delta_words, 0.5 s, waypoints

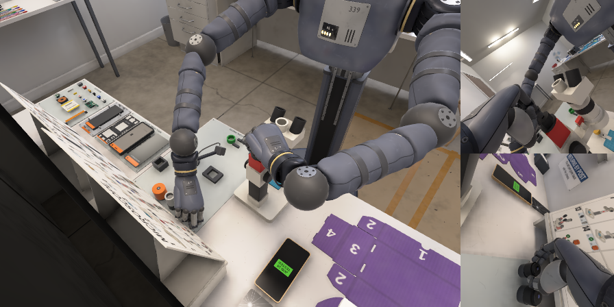R -148 708 383, -24 97 -8, 33 0 -94, 29, tips 15 25 125, 24 67 126, 6 69 125, -10 40 66, -21 39 60. L 47 489 445, -26 82 52, 22 57 -79, 0, tips 21 -44 80, 18 -48 124, 6 -44 74, -10 -40 66, -22 -39 60. Base. Camera 754, -4 75 66, 100 5 0

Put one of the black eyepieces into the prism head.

R down 4 tipaway 0 close 5t500499500i500497500m500490499r500500500l500500500 L right 0t501499501i500500500m500500500r500500500l500500501 B500500500
